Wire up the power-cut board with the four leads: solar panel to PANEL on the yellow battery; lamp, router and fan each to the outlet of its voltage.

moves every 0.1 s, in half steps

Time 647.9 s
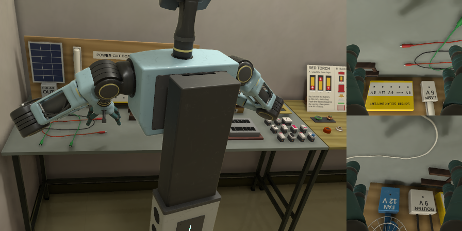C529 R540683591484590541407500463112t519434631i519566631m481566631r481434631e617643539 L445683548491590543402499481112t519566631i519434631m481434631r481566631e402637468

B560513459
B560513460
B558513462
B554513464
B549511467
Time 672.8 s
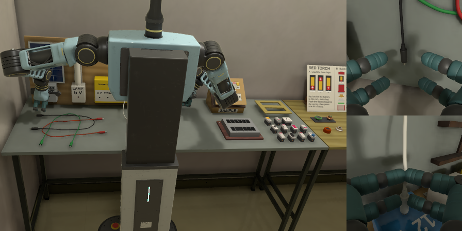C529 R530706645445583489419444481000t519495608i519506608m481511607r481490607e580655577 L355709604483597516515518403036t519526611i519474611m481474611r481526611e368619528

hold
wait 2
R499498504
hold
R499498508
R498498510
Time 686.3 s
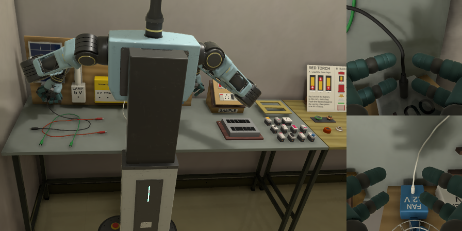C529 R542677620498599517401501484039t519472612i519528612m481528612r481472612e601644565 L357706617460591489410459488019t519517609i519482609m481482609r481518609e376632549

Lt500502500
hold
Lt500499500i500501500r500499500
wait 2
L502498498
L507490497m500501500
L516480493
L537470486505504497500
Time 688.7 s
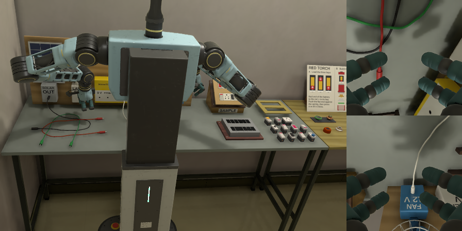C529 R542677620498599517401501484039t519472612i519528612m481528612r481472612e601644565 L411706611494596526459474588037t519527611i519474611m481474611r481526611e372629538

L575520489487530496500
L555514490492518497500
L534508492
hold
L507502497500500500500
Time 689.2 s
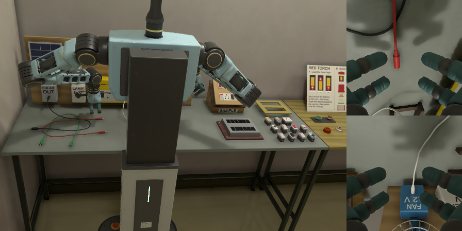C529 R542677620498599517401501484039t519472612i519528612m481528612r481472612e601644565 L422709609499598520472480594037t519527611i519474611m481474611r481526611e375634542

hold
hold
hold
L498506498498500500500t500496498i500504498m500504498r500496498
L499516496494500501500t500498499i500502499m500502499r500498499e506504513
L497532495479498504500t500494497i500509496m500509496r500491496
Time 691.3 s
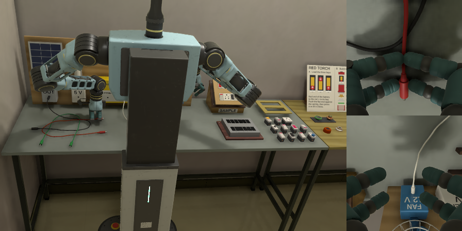C529 R543677620498599517401501484039t519472612i519528612m481528612r481472612e601644565 L421723608493600498470500595000t519506611i519492611m481487608r481513608e383642551

Lt500492493i500512490m500510494r500490494
Lt500488488i500518483m500516488r500484488
Li500518483m500516488r500484488
Lm500515489
Lr500486489
L500496498500500500500
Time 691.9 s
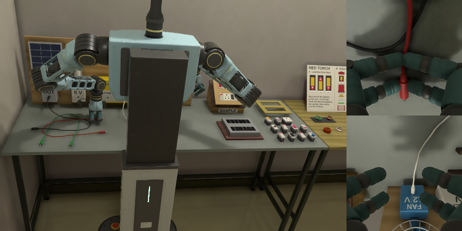C529 R542677620498599517401501484039t519472612i519528612m481528612r481472612e601644565 L421723608493600498470500595000t519505609i519493609m481489606r481510606e383642551

L500484498
L500466500500494498500i500517485
L500446502502484498500
L504440503505462497500
L504446503509436496500
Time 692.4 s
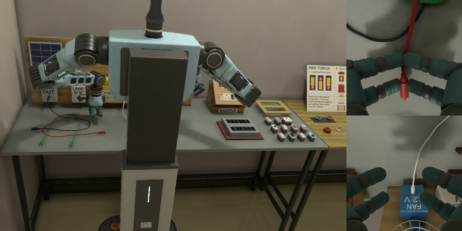C529 R542677620498599517401501484039t519472612i519528612m481528612r481472612e601644565 L422716608494600498459499591000t519505609i519493609m481489607r481510607e381640550

L507456507509414494500
L508464510508402491500
L510470514506396489500
L511474518502394488500
L512478525500394488500
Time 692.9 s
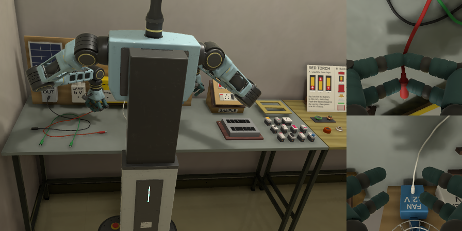C529 R542677620498599517401501484039t519472612i519528612m481528612r481472612e601644565 L423709611501600501411500545000t519505609i519493609m481489607r481510607e381640547

L513480529498394489500
L512484537496406491500
L505486548493422493500
L500490553495446493500
L497494548
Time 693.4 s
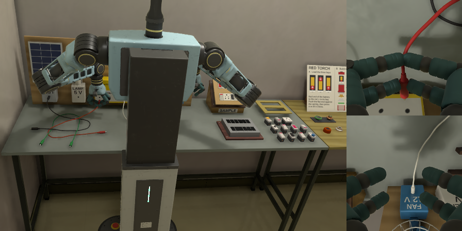C529 R542677620498599517401501484039t519472612i519528612m481528612r481472612e601644565 L425706620506600500401506492000t519505609i519493609m481489607r481510607e386644551

L498496534
L499498518
hold
hold
hold
L499500504
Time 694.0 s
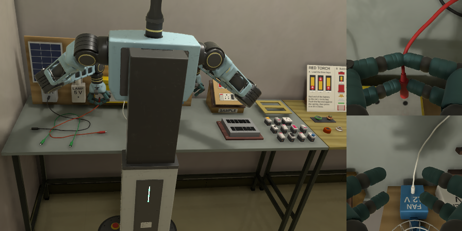C529 R542677620498599517401501484039t519472612i519528612m481528612r481472612e601644565 L425706623507600500401507488000t519505609i519493609m481489607r481510607e388645554

L497500508
L496500509
L496498509
L498498510
L499498508
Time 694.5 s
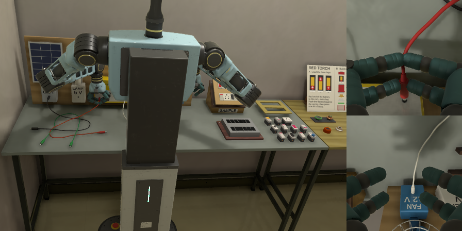C529 R542677620498599517401501484039t519472612i519528612m481528612r481472612e601644565 L424706625507600500401507488000t519505609i519493609m481489607r481510607e388645556

L499500506
L499502506
L499502506
L499500506
L499500506
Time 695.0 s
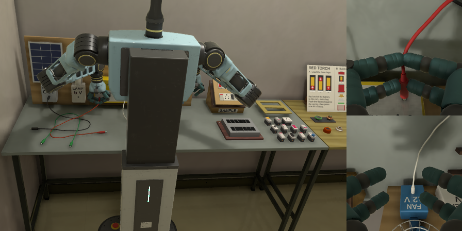C529 R542677620498599517401501484039t519472612i519528612m481528612r481472612e601644565 L424707626507600500401507488000t519505609i519493609m481489607r481510607e389645557

L499498506
L499498506
hold
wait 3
L499498504
L499498508
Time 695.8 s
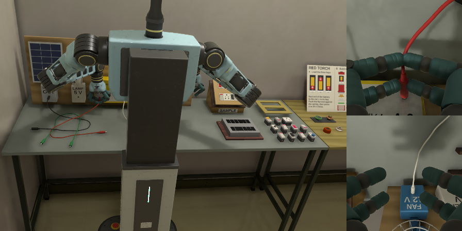C529 R542677620498599517401501484039t519472612i519528612m481528612r481472612e601644565 L424706627507600500401507489000t519505609i519493609m481489607r481510607e389645557

L498498512
L497498514
L497498518
L496498520
L497498518
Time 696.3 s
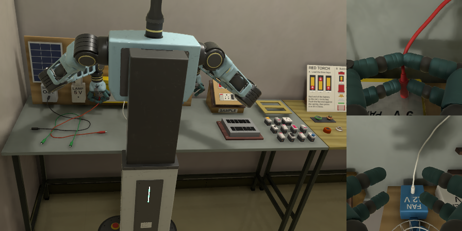C529 R542677620498599517401501484039t519472612i519528612m481528612r481472612e601644565 L424707628507600500401507489000t519505609i519493609m481489607r481510607e390645558

hold
hold
hold
hold
L499500504
L501500496m500514489r500486489
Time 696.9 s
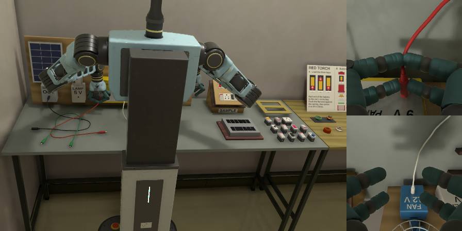C529 R542677619498599517401501484039t519472612i519528612m481528612r481472612e601644565 L424706628507600501401507489000t519505609i519493609m481489607r481510607e390645559

Lt500494494i500511490m500510493r500490493
Lt500505498i500499497m500500499r500500499
Lt500510500i500490500m500494502r500507502
L500500500t500511500i500487500m500493502r500508502
Lt500511501i500487501m500492502r500508502
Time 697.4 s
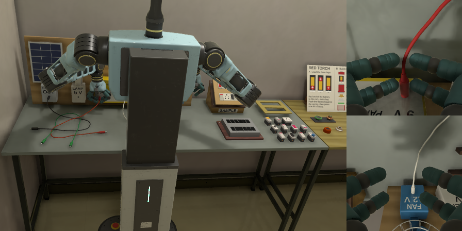C529 R542677620498599517401501484039t519472612i519528612m481528612r481472612e601644565 L424706629507600500401507488013t519514608i519485608m481484608r481516608e390645558

Lt500506501i500494501m500495502r500504502
Lt500502501m500498501r500501501
Li500501500
Li500501500m500501500
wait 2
L500498498
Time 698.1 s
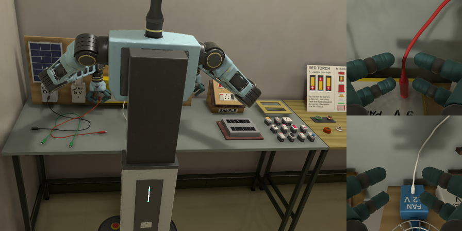C529 R542677620498599517401501484039t519472612i519528612m481528612r481472612e601644565 L424707628507600500401507488020t519518609i519482609m481482609r481518610e390645558

L499488494
L499478484502498502500
L495468460504494503500
L492462435509488504500
L489470415519468506500
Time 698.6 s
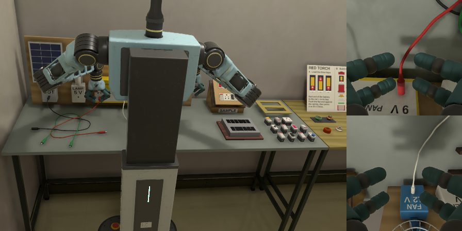C529 R542677620498599516401501484039t519472612i519528612m481528612r481472612e601644565 L423702622505600504401505484020t519518609i519482609m481482609r481518610e386644554

L491480405530446505500t500506500i500494500m500494500r500505500
L494490409534426502500t500508501i500492502m500492501r500508501
L499494418535416498500
L500498431534410492500t500504501
L499500437531406487500
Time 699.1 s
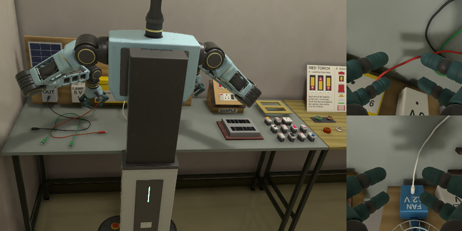C529 R542677620498599517401501484039t519472612i519528612m481528612r481472612e601644565 L421700607496596527422513439035t519526610i519474611m481475610r481526610e378639533

L499498441522404482500
L496498442510404477500
L496498444498404475500
L494500444489404474500
L492502444480404474500
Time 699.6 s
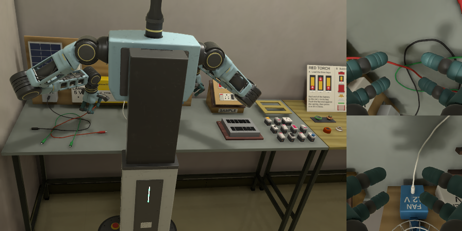C529 R542677620498599517401501484039t519472612i519528612m481528612r481472612e601644565 L421700597493596527471524407036t519526611i519474611m481474610r481526610e377638523

L490504445478404476500
L488506445476404477500
L484506444477404480500
L482508444477404482500
L482510444479402484500
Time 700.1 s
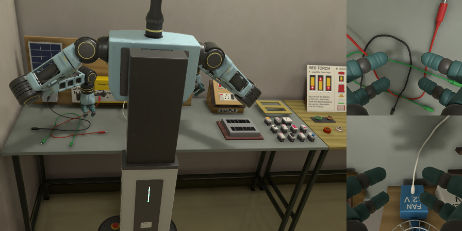C529 R542677620498599517401501484039t519472612i519528612m481528612r481472612e601644565 L418701585497600507544507410036t519526611i519474611m481474610r481526610e380639516

L478512443482402489500e526512448
L478512441489400494500
L475514438494400497500
L473514436496400499500
L471518428498402500500
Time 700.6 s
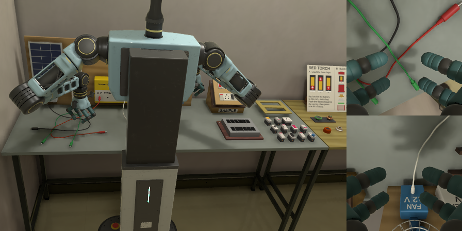C529 R542677620498599517401501484039t519472612i519528612m481528612r481472612e601644565 L414704574501600500588499452036t519526611i519474611m481474610r481526610e386640503

L470520419498408502500
L470522411499422504500
L473522412499440504500
L479518425499462504500
L486512443500478502500
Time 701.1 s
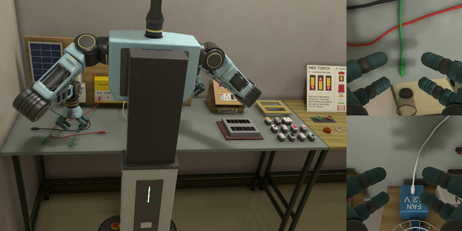C529 R542677620498599517401501484039t519472612i519528612m481528612r481472612e601644565 L408708557501600500600499502036t519526611i519474611m481474610r481526610e398636485

L492508466
L495504483
hold
hold
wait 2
L500506500t500491499i500508499m500504499r500496499
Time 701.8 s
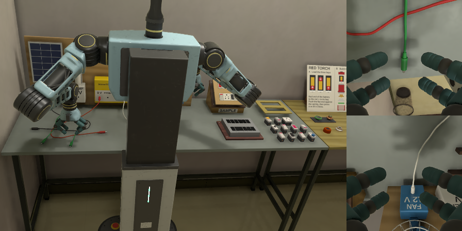C529 R542677620498599517401501484039t519472612i519528612m481528612r481472612e601644565 L407709554501600500600499505036t519526611i519474611m481474610r481526610e400633481

L500516500
L500536500504504499500
L502552500508508499500i500504499m500506499r500495499
L504564501510508500500t500499499i500502498m500502499r500498499e506508503
L502566500508506501500t500496497i500505496m500505497r500494497e503512507
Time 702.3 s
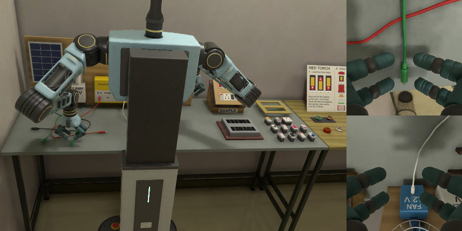C529 R542677620498599517401501484039t519472612i519528612m481528612r481472612e601644565 L407717555501600503600499502019t519517609i519482609m481480609r481521609e401635482

L502554500t500495500i500506500m500505500r500495500e505514507
L500540498i500504500
Lt500496501i500504501m500504501r500496501
Lt500495500i500504500m500504500r500496500
L500508498t500495500i500505501m500504501r500496501
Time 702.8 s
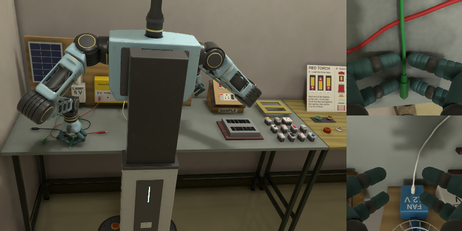C529 R543677620498599517401501484039t519472612i519528612m481528612r481472612e601644565 L408723555500600504600500501005t519510609i519489609m481486608r481514608e402637483

Lt500495500i500505500m500504501r500496501
Lt500495500i500505500m500501501r500496501
Lt500495500i500505500m500498501r500502501
Lt500498499i500501499m500499501r500501501
Lt500495495i500508494m500507496r500494496
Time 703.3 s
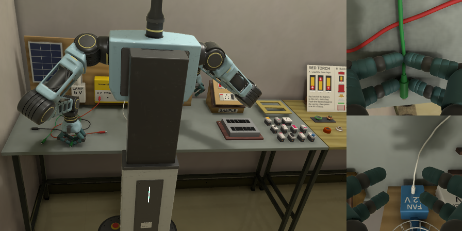C529 R543677620498599517401501484039t519472612i519528612m481528612r481472612e601644565 L408723555500600505600500501000t519507610i519491610m481487608r481513608e402637483

Lt500491492i500514488m500514491r500487491
Lt500489490i500517485m500517488r500483488
Lm500515489r500485489
Li500515487
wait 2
L500492500
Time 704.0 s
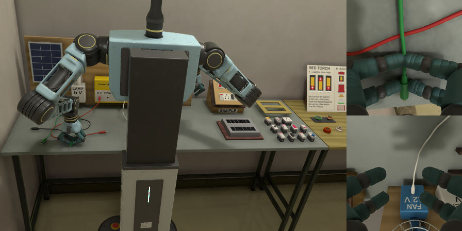C529 R543677620498599517401501484039t519472612i519528612m481528612r481472612e601644565 L408724555500600504600500501000t519505607i519494608m481490606r481511606e402637483

L500478500
L505454505500500500500
L514432515498504500500
L530418534498516502500
L548414551496532501500e455514547
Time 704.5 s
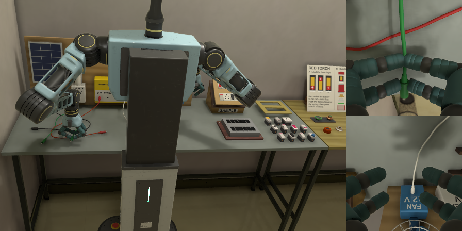C529 R542677620498599517401501484039t519472612i519528612m481528612r481472612e601644565 L409715557500600504600500499000t519505607i519494608m481490607r481511607e400636483

L561420564495550503500
L567430569495564503500
L565440565495576503500
L564448561496582501500
L561452556496588499500
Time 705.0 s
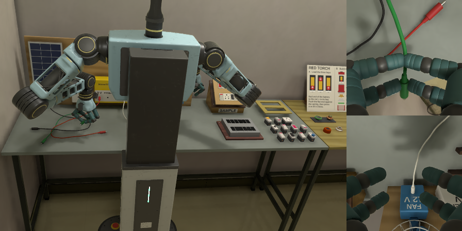C529 R542677620498599517401501484039t519472612i519528612m481528612r481472612e601644565 L422701570499600501591501458000t519505607i519494608m481490607r481511607e390642500

L561456554496592499500
L562458552496594497500
L562462552498594498500
L561466554498594498500
L561472554500594498500
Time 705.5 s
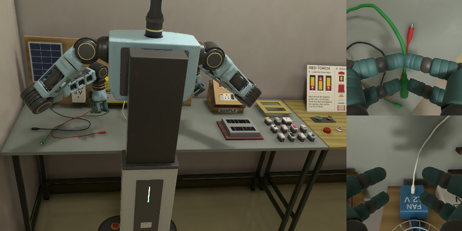C529 R542677620498599517401501484039t519472612i519528612m481528612r481472612e601644565 L434693581500600499548500412000t519505607i519494608m481490607r481511607e388650521

L559478556500594498500e511518608
L559482556502594498500e507504607
L557490555512592500500e504496590
L553496554522590502500
L551504554532588504500
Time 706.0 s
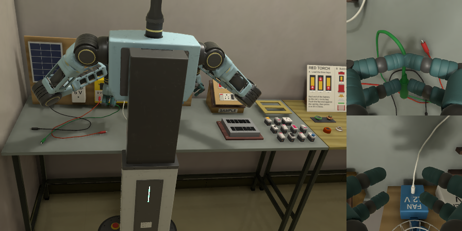C529 R542677620498599517401501484039t519472612i519528612m481528612r481472612e601644565 L446690592500600504486504401000t519505608i519494608m481490607r481511607e390651540

L547512553536588505500
L547518553535588508500
L545524555528588513500
L542530557513588519500
L542534557495586526500
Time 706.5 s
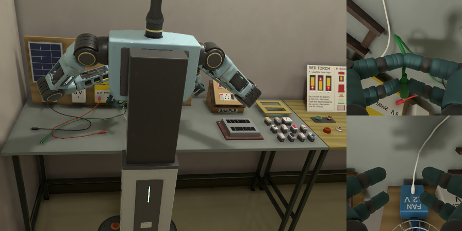C529 R542677620498599517401501484039t519472612i519528612m481528612r481472612e601644565 L455694604501597523432518429000t519505608i519494608m481490607r481511607e391650549

L542536559478582529500
L545536563466578532500
L550538572458570531500
L552538581458558527500
L545532586468540521500
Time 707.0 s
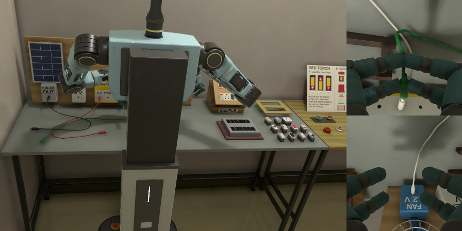C529 R542677620498599517401501484039t519472612i519528612m481528612r481472612e601644565 L464702617488599504405490471000t519505607i519494608m481490607r481511607e408650570

L534524583479524512500
L518516566489512506500
L505508548
L497504528
hold
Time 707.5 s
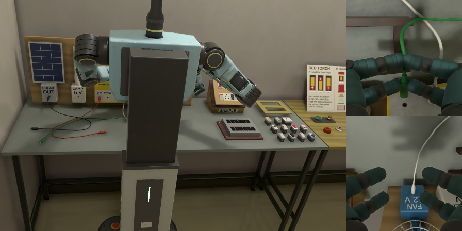C529 R543677620498599517401501484039t519472612i519528612m481528612r481472612e601644565 L468706629482598495403482483000t519505607i519494608m481490607r481511607e421646580

hold
hold
hold
hold
hold
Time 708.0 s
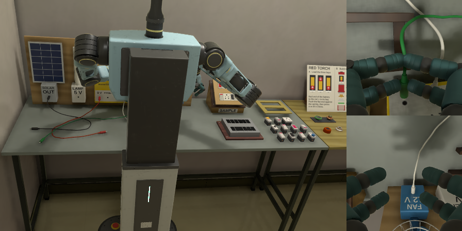C529 R543677620498599517401501484039t519472612i519528612m481528612r481472612e601644565 L468706631483598495403482483000t519505607i519494608m481490607r481511607e422645581

hold
hold
L496500497
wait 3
L498498502
L499496504
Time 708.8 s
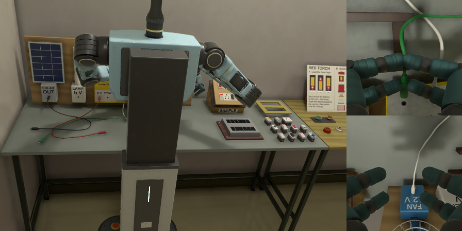C529 R543677620498599517401501484039t519472612i519528612m481528612r481472612e601644565 L467706631483598495403482483000t519505607i519494608m481490607r481511607e421645581

L499496508
L499496508
L497498508
L497498508
L497500506
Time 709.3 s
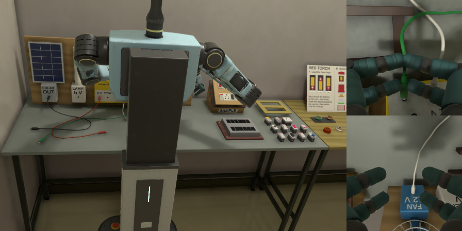C529 R543677620498599517401501484039t519472612i519528612m481528612r481472612e601644565 L467706632483598495403482483000t519505607i519494608m481490607r481511607e422645581

L497502506
L497502506
L497500506
L497498506
L497498506
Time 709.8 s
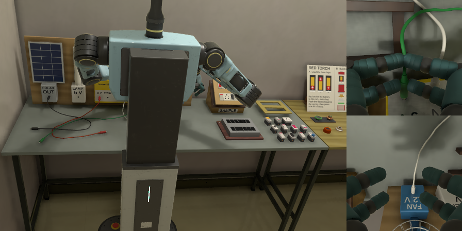C529 R543677620498599517401501484039t519472612i519528612m481528612r481472612e601644565 L467706634483598495403482483000t519505607i519494608m481490607r481511607e423644582

hold
hold
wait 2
L497500504
L497500506
L496500509
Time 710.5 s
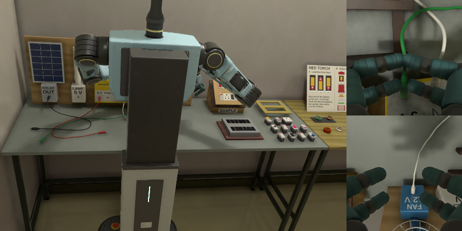C529 R543677620498599517401501484039t519472612i519528612m481528612r481472612e601644565 L467706634483598495403482483000t519505607i519494608m481490607r481511607e423644582

L496498513
L495498515
L495498515
L496498513
L496498511
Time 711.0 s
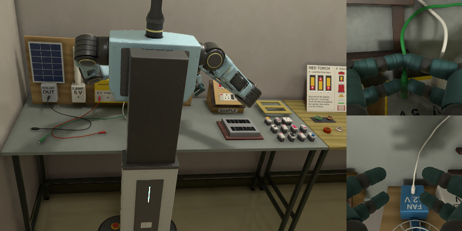C529 R543677620498599517401501484039t519472612i519528612m481528612r481472612e601644565 L466706636483598495403482483000t519505607i519494608m481490607r481511607e424643583

hold
hold
hold
L498498502
L499498496500500500500t500491493
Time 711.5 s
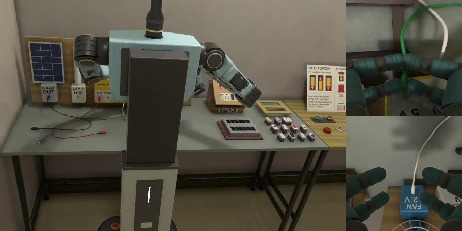C529 R543677619498599517401501484039t519472612i519528612m481528612r481472612e601644565 L466706635483598496403482483000t519505607i519494608m481490607r481511607e424643583

L499498496t500496496i500509492m500510493r500490493
Lt500506500i500497499m500500499r500499499
Lt500510501i500489501m500493501r500506501
Lt500512502i500487502m500492502r500507502
Lt500510502m500492502r500507502
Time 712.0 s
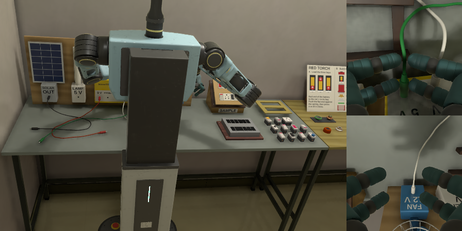C529 R543677620498599516401501484039t519472612i519528612m481528612r481472612e601644565 L466706635483598496403482483010t519513608i519487608m481485608r481515608e423644583

Lt500505501i500495501m500496501
Lm500499500r500502500
hold
L498500498r500499500
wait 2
L498498498
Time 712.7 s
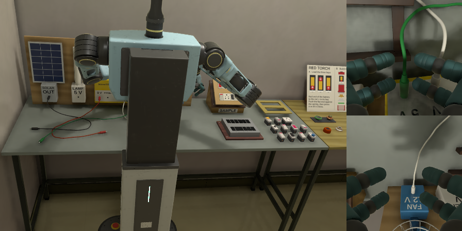C529 R543677620498599517401501484039t519472612i519528612m481528612r481472612e601644565 L466706635483598496403482483020t519518609i519482609m481482609r481518609e423644583

L501488494
L498478487
L479466472502500498500
L453462455507498495500
L420470439520490491500
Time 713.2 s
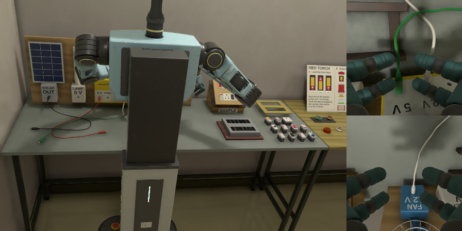C529 R543677620498599516401500484039t519472612i519528612m481528612r481472612e601644565 L464702632483599497403483483020t519518609i519482609m481482609r481518609e418644581

L395484428533482486500t500506500i500494500m500494500r500506500
L380494425544472480500t500508502i500492502m500492502r500509502
L378498425551462477500
L379498427551452475500i500495501r500505501
L381500429549446476500
